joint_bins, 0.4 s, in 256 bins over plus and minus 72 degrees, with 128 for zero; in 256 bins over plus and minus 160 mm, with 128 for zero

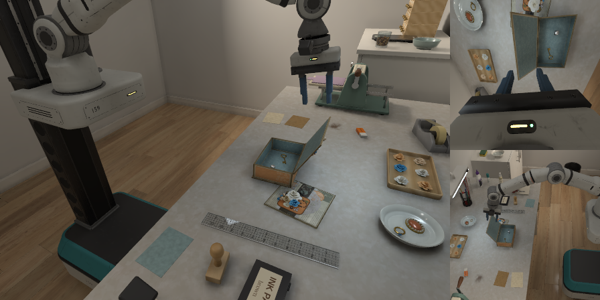R joints -12 59 54 -2 57 100, 803 158 971, 18 1 -98, -98 -6 -18, 48. Torso joints 552. Camera 893 -518 1221, -41 74 -53, 89 46 -4

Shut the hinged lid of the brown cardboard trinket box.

127 131 122 128 131 131 112 128
